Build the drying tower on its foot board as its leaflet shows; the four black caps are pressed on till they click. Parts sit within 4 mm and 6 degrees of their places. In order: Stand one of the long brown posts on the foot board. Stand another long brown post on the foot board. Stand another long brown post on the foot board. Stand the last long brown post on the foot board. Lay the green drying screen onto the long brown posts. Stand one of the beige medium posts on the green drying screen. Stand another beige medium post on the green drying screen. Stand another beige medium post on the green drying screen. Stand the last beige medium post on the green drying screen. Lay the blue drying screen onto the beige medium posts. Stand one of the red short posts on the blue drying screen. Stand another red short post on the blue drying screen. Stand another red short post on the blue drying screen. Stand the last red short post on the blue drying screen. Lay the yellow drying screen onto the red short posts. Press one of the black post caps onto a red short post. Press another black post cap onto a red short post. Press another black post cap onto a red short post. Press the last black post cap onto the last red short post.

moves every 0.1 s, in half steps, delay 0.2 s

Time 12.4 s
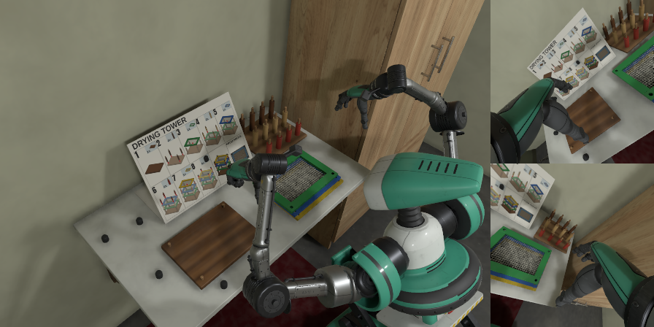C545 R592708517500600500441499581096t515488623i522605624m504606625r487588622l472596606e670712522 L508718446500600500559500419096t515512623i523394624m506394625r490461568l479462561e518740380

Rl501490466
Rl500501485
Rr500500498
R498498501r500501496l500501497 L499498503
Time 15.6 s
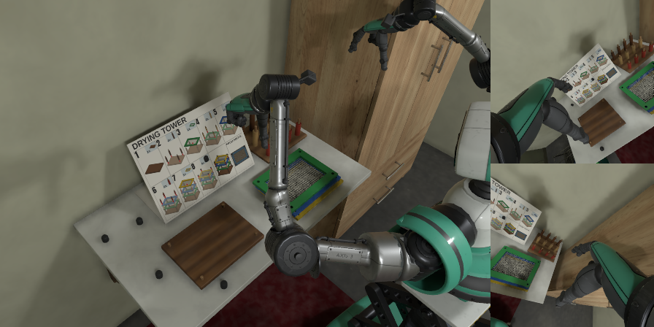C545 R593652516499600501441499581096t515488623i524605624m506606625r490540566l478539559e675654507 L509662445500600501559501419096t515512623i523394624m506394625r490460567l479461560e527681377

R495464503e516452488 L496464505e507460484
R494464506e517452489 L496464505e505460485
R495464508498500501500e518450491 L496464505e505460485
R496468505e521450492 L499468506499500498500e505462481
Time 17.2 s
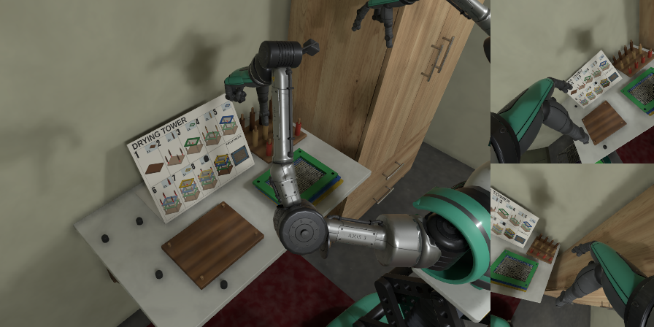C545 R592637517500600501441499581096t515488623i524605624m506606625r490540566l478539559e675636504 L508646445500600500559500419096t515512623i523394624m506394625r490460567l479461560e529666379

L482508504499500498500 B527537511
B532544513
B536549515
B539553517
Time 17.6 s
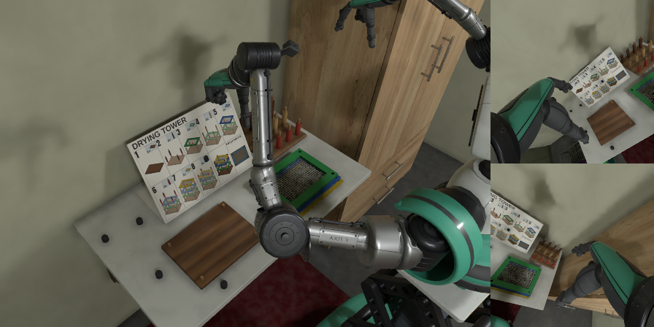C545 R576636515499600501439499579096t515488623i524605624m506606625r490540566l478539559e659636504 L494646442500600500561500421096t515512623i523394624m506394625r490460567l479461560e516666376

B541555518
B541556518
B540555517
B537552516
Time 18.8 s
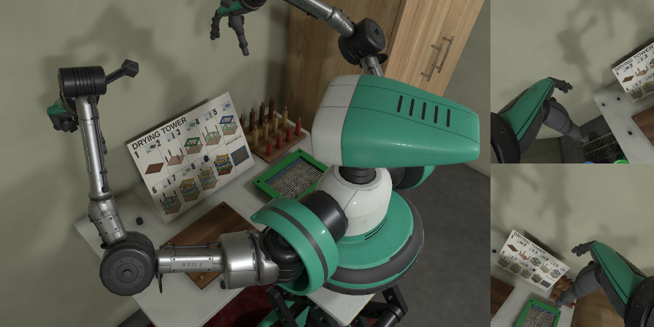C545 R494636501500600501430500571096t515488623i524605624m506606625r490540566l478539559e582635501 L421646418501600500570500428096t515512623i523394624m506394625r490460567l479461560e454666354

hold
hold
hold
hold
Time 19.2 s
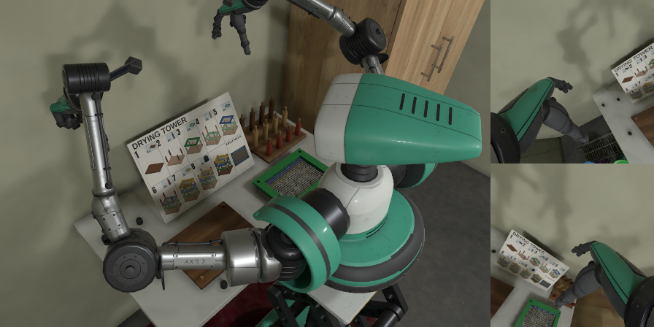C545 R495637503500600500430500571096t515488623i524605624m506606625r490540566l478539559e582636502 L423646421500600499570499428096t515512623i523394624m506394625r490460567l479461560e454666354

hold
hold
hold
hold
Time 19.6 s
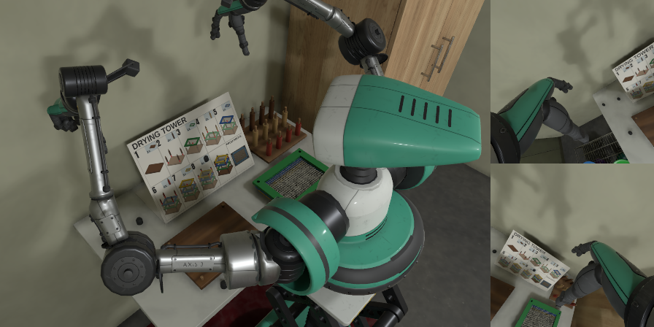C545 R494636502500600500430500571096t515488623i524605624m506606625r490540566l478539559e582635501 L422646420500600500570500429096t515512623i523394624m506394625r490460567l479461560e454666354

E495510
E481534
E462568
E444601
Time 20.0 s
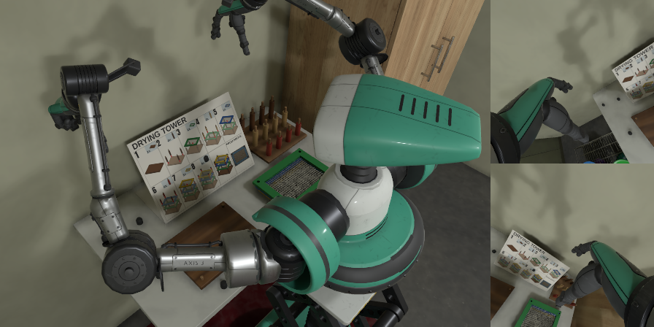C545 R495636502500600500430500571096t515488623i524605624m506606625r490540566l478539559e582636502 L422646420500600500570499428096t515512623i523394624m506394625r490460567l479461560e454666354

E433622
E431625
E440610
E457578
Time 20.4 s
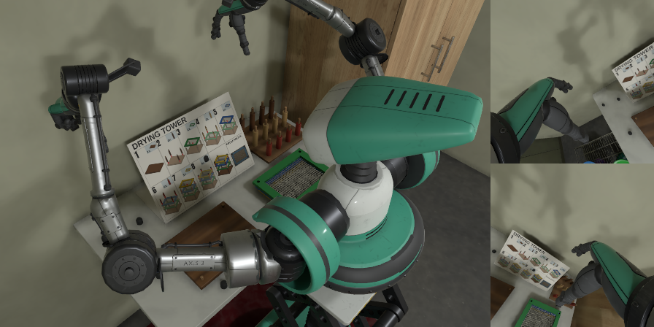C545 R495636502500600500430500571096t515488623i524605624m506606625r490540566l478539559e582636502 L422646420500600500570500428096t515512623i523394624m506394625r490460567l479461560e454666354

hold
hold
hold
hold
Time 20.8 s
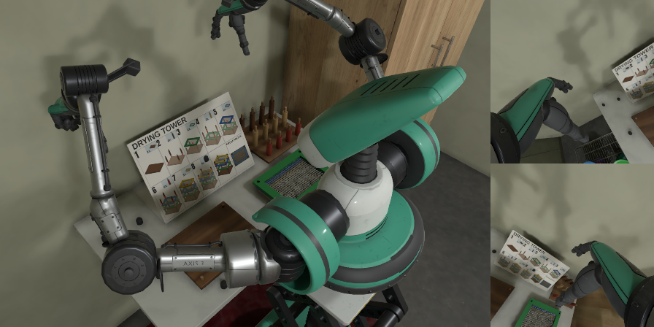C545 R495636502500600500430500571096t515488623i524605624m506606625r490540566l478539559e582636502 L422646420500600500570499428096t515512623i523394624m506394625r490460567l479461560e454666354

hold
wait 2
R512502484t500505501i500491501m500494500 Lt500495501i500509501m500506500
R524502468t500511501i500486501m500489500 Lt500489501i500514501m500511500
R536502452t500511501i500487500m500488500e530482497 Lt500489501i501513500m500512500
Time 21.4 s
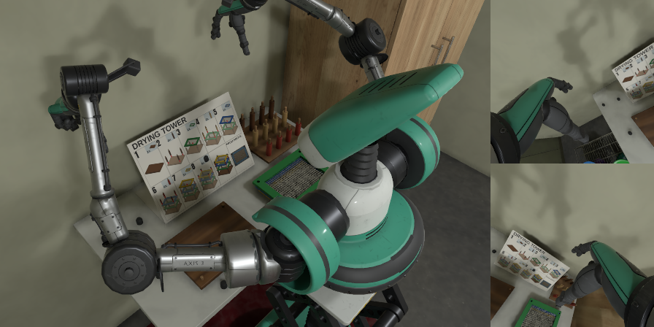C545 R495636502500600500430500571096t515488623i524605624m506606625r490540566l478539559e582635502 L422646420500600500570500428096t515512623i523394624m506394625r490460567l479461560e454666354

R540502441t500512500i500489500m500488500e535474491 Lt500488500i501511500m500512500
R538502446t500512500i500488500m500488500e532474489 Lt500488500i500512500m500512500
R529502459t500512500i500488500m500488500e525478487 Lt500488500i500506500m500512500
R515502478t500512500i500488500m500488500e515482489 Lt500495500i500505500m500506500
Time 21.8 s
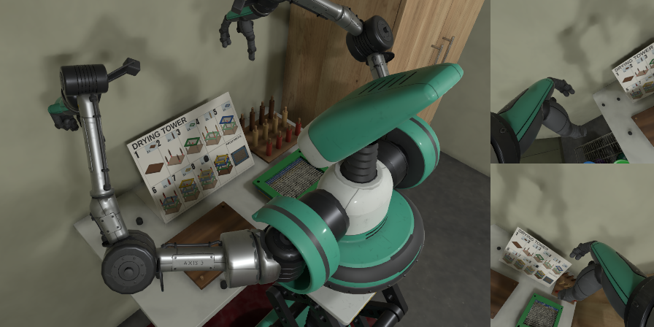C545 R500637495500600500430499571078t515499624i524590625m506594625r490540566l478539559e588633502 L422646420500600500570499428078t515501624i524410625m506406625r490460567l479461560e454666354

R505502491t500511500i500495500m500488500e503490494 Lt500496500i500504500m500505500
Rt500509500i500496500m500495500 Lt500496500m500504500
Rt500503500i500498500m500496500
Rt500502500 Lt500497500i500502500r500500499
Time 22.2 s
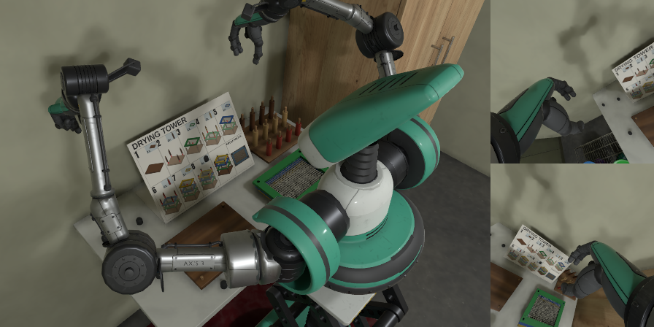C545 R505636488500600500430499571045t515516624i524575625m506576625r490540566l478539559e592630501 L422646420500600500570500428055t515489624i524420625m506419625r490460567l479461560e454666354

Rt500504499i500497499m500496499r500500499 Lt500492499i500505499m500504499r500500497l500500498
R501502499t500501500i500499500m500499500r500501500 Lt500499500i500499500m501500500r500500499l501500500
Rr500501500 L503504497i500498500r500500501
R501504499r500500501 Ll500500501
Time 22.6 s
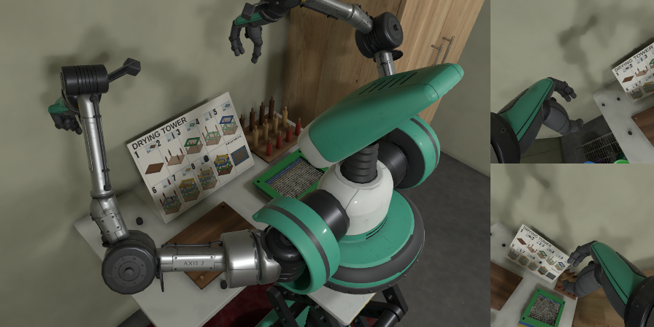C545 R505636488500600500430500571036t515521624i524572625m506572625r490540566l478539559e592630501 L422646420500600500570500428045t515483624i524424625m506423625r490460565l479461559e454666354

Lm500499500
R501502499
hold
hold
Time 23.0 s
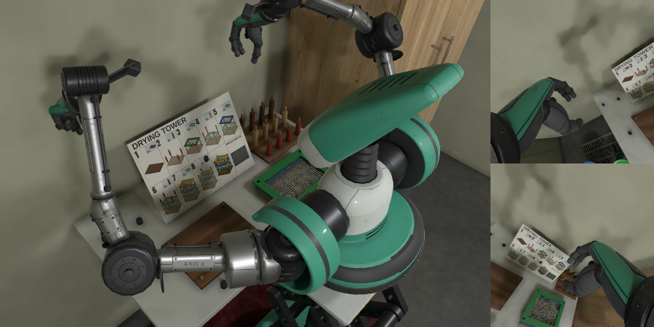C545 R505637488500600500430500571036t515521624i524572625m506572625r490540567l478539559e592631501 L422646420500600500570500428048t515484624i524422625m507422625r490460566l478461560e454666353

R497504494496500502500
R491510486489498503500
R483516477479496508500e499506504
R479518467469494513500e502510507
R475518456461494516500e501516511
R472516445451494518500e498522514
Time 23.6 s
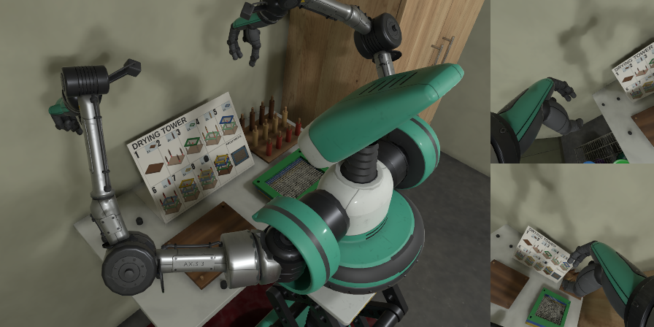C545 R504638486498600495429502571036t515521624i524572625m506572625r490540567l478539559e591631501 L422646420500600500570500428048t515484624i524422625m507422625r490460566l478461560e454666353

R470510432440496518500e498526517
R471500425427498518500e499530518
R474484422416502518500e501532520
R478468423404504516500e504540522
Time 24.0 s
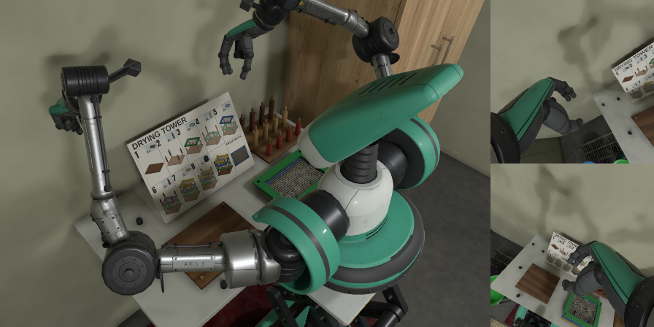C545 R497641472488590459425519563036t515521624i524572625m506572625r490540567l478539559e591636505 L422646420500600500570499428048t515484624i524422625m507422625r490460566l478461560e454666354

R484448431394508512500e504542522
R488428448383510504500e507546522
R489408474372512498500e508548521
R492396506365514491500e511552521
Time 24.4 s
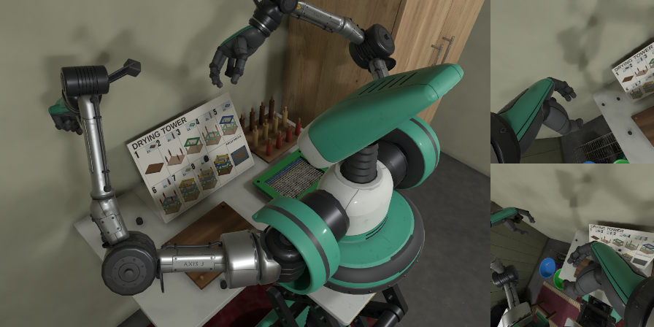C545 R493633454480545413424549543036t515521624i524572625m506572625r490540567l478539559e592644509 L422646420500600500570500428048t515484624i524422625m507422625r490460566l478461560e454666353

R491394543358514481500e509556519
R490400583350514475500e514558518
R486420614348510468500e516556515
R484444631347506463500e519544512
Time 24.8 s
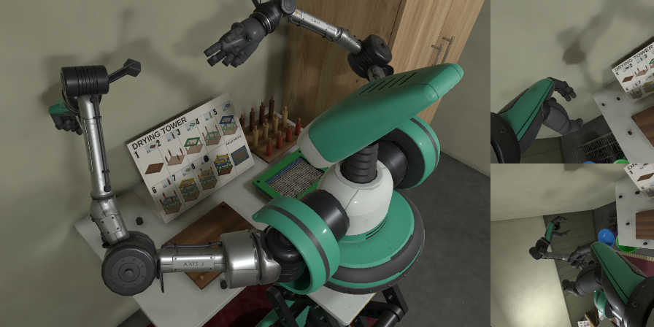C545 R490608454470460414432573489036t515521624i524572625m506572625r490540567l478539559e594654513 L422646420500600500570500428048t515484624i524422625m507422625r490460566l478461560e454666353

R480472635348502459500e520534508
R481502628351498456500
R489520622355496457500
R510530617362498464500
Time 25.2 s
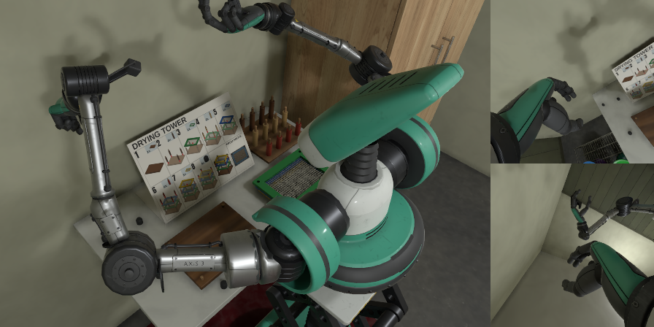C545 R484594482445417491449542425036t515521624i524572625m506572625r490540567l478539559e597664516 L422646420500600500570499428048t515484624i524422625m507422625r490460566l478461560e454666353

R541534616371506472500
R569534609380512477500
R588534596390516484500
R599538579397518488500
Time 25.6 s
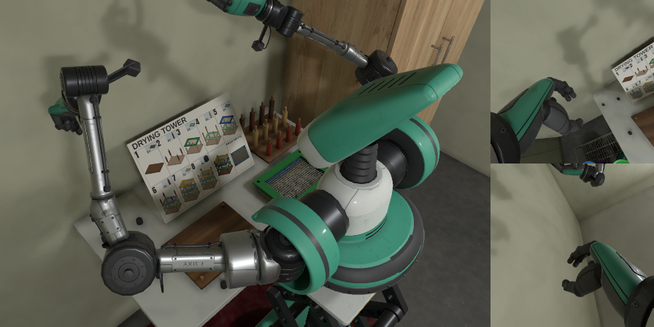C545 R484600510426462555452472417036t515521624i524572625m506572625r490540567l478539559e604667517 L422646420500600500570499428048t515484624i524422625m507422625r490460566l478461560e454666353

R599546560405518489500e555506490
R593560544412518487500
R581586533416520483500
R569616528420520476500
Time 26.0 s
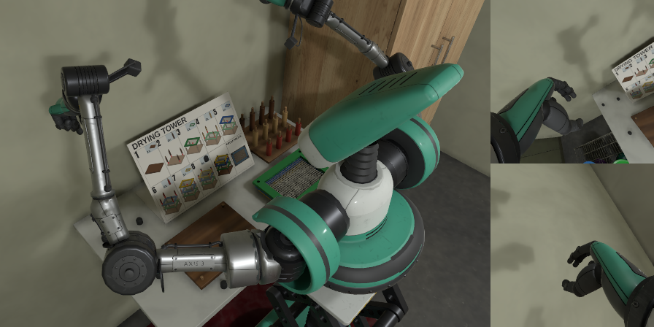C545 R503610529432521570439431461036t515521624i524572625m506572625r490540567l478539559e617669516 L423646420500600500570500428048t515484624i524422625m507422625r490460566l478461560e454666353

R556646521423518465500
R546672515427516455500
R543684504431514451500
R542678492437510451500
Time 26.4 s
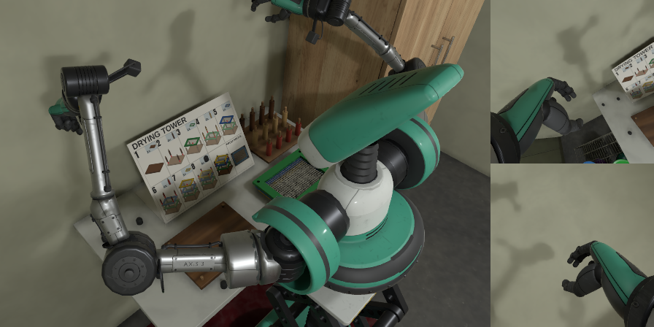C545 R518635535449568552424436510036t515521624i524572625m506572625r490540567l478539559e628671513 L422646420500600500570500428048t515484624i524422625m507422625r490460566l478461560e454666353

R542654484447506454500
R540622480457504461500
R536592478467502470500
R527564482476502478500
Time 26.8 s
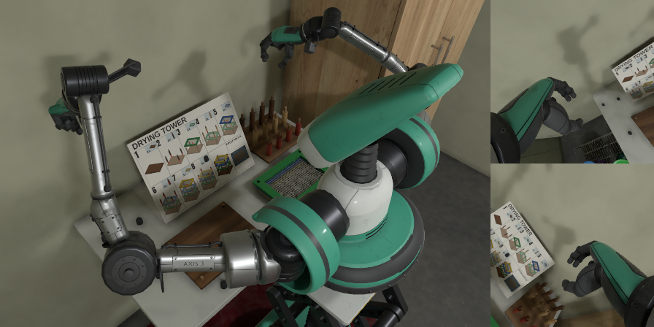C545 R528672533482597518410477536036t515521624i524572625m506572625r490540567l478539559e632674511 L422646420500600500570499428048t515484624i524422625m507422625r490460566l478461560e454666353

R516538488485500487500
R507516495
R501504499499500499500
hold
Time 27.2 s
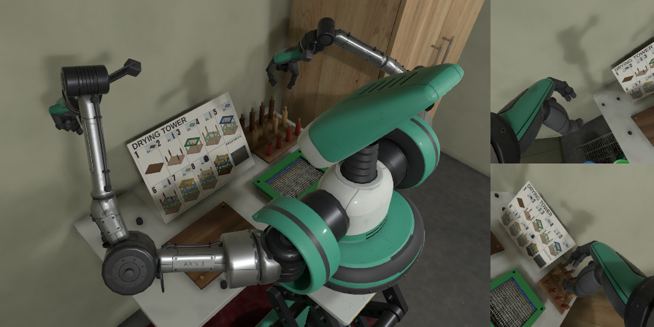C545 R535686529499600501408498540036t515521624i524572625m506572625r490540567l478539559e634676511 L422646420500600500570500428048t515484624i524422625m507422625r490460566l478461560e454666353

hold
R492516512
R483534528
R471554544
R464564554
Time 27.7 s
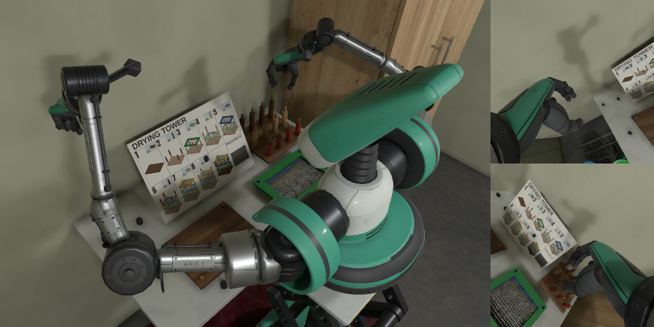C545 R535688530500600500408500540036t515521624i524572625m506572625r490540567l478539559e633676511 L422646420500600500570500428048t515484624i524422625m507422625r490460566l478461560e454666354

R459574560
R455578564
R454580566
R455580567
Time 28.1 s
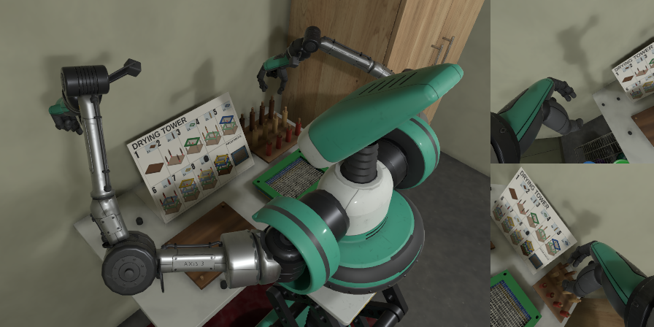C545 R527701540501600499408501540036t515521624i524572625m506572625r490540567l478539559e627681513 L422646420500600500570500428048t515484624i524422625m507422625r490460566l478461560e454666353

R455580567
R455580567503502503500
R455580567
R456580566
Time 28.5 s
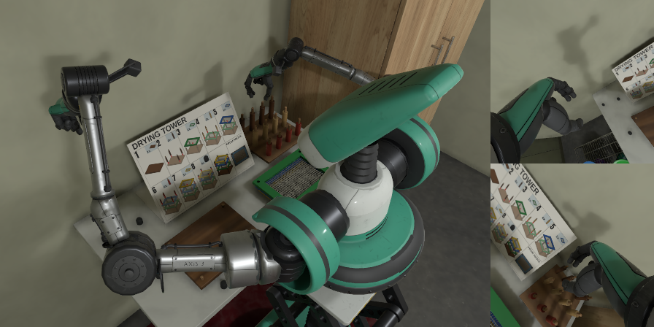C545 R518715551501600499408501539036t515521624i524572625m506572625r490540567l478539559e616687515 L422646420500600500570500428048t515484624i524422625m507422625r490460566l478461560e454666353

R459578563
R463576556
R475566539
R487552520
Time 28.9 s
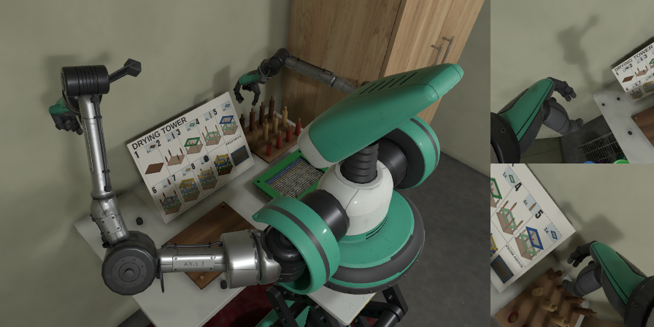C545 R509732565500600499408501540036t515521624i524572625m506572625r490540567l478539559e602693515 L422646420500600500570500429048t515484624i524422625m507422625r490460566l478461560e454666353

R496530507
R500512503
hold
hold
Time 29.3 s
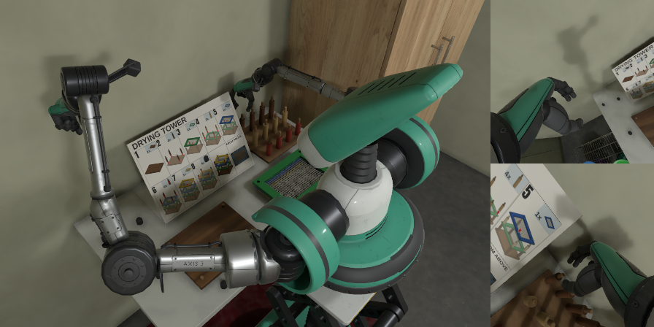C545 R504744571500600499408501540036t515521624i524572625m506572625r490540567l478539559e594696513 L422646420500600500570499428048t515484624i524422625m507422625r490460566l478461560e454666353

hold
hold
R500500500
R499500501
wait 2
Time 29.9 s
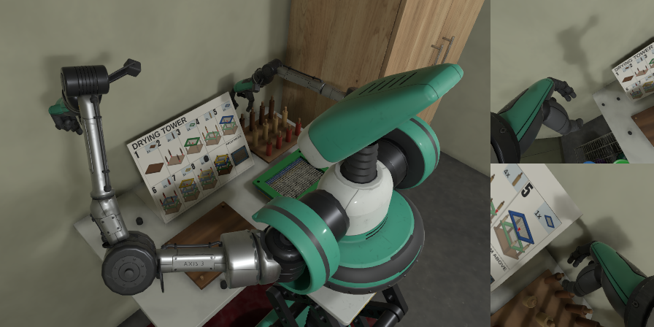C545 R504745572500600500408500540036t515521624i524572625m506572625r490540567l478539559e594696513 L422646420500600500570499428048t515484624i524422625m507422625r490460566l478461560e454666353

hold
R503520497e506498500
R505540494e507504498
R505558494
R503566497
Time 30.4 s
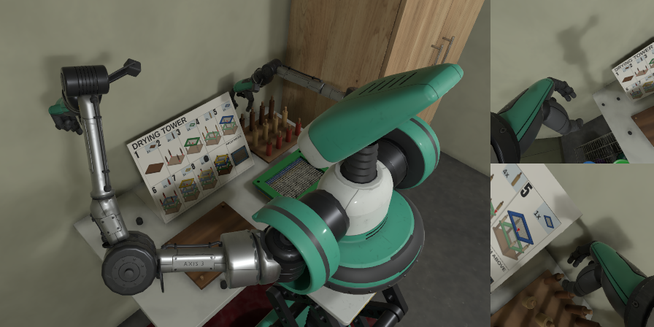C545 R504746572500600500408500540036t515521624i524572625m506572625r490540567l478539559e594696513 L422646420500600500570499428048t515484624i524422625m507422625r490460566l478461560e454666353

R501570499
R500566500
R500558500
R500548500
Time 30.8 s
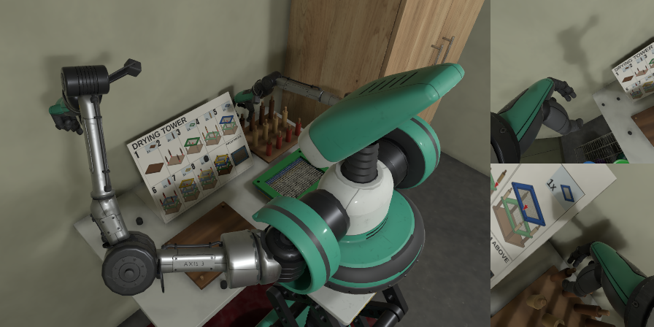C545 R504757571500600500408500540036t515521624i524572625m506572625r490540567l478539559e593700512 L422646420500600500570500428048t515484624i524422625m507422625r490460566l478461560e454666353

R501528501
hold
hold
R500502500
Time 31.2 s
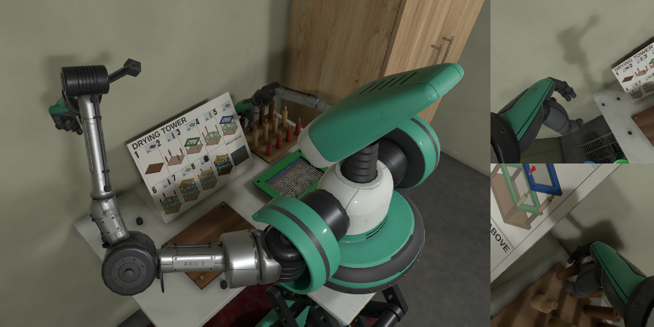C545 R504768571500600500408500540036t515521624i524572625m506572625r490540567l478539559e590704510 L422646420500600500570500429048t515484624i524422625m507422625r490460566l478461560e454666353

hold
Rt500503500i500497500m500497500
Rt500509500i500492500m500491500
Rt500512500i500488500m500488500
Rt500503500i500498500m500499500r500500499
Rt500508498i499496499m500497498r500500498l501500499
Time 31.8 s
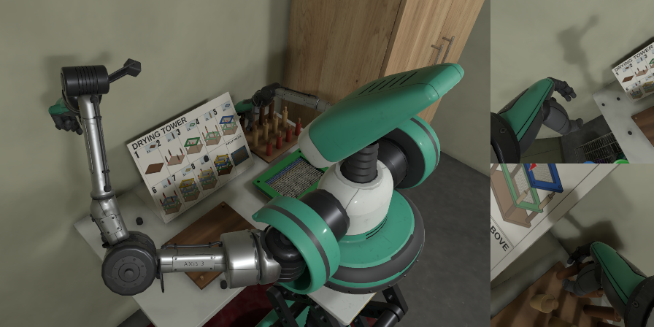C545 R504768571500600500408500540029t515524624i524568625m506568625r490540567l478539559e590704510 L422646420500600500570500428048t515484624i524422625m507422625r490460566l478461560e454666353

Rt501513496i499494498m500495497r500500497l501500497
R500498500t501515495i499491497m500492497r500500497
R500480500m500493498r500500497l501500497
R501456499t501510497i499493498m500495499r500500497
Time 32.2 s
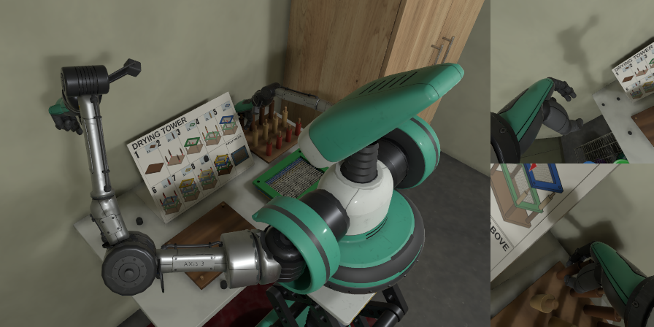C545 R504768571500600500408500540016t515532624i523563625m506563624r490540565l479539558e590704510 L422646420500600500570500428048t515484624i524422625m507422625r490460566l478461560e454666353

R501428496t501508498i499495499m500496499r500500497l500500498
R498408490r500500497l500500498
R494394486t501509497r500500497l500500498e524456519
R492390482t501511497i499494498m500495498l500501498
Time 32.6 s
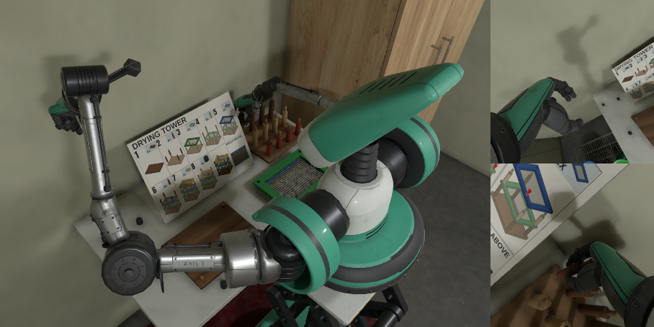C545 R504760570500600500408500540015t515532624i524562625m506562625r491540561l479539555e593701511 L422646420500600500570499428048t515484624i524422625m507422625r490460566l478461560e454666353

R493388480499498499500t501513496i499493498r499501498l500501498
R493388480m499494498
R492388479500498500500t501514496i499492498r500501499l500501499
R489390474500498500500t501511497i499493498m500495498r500501499
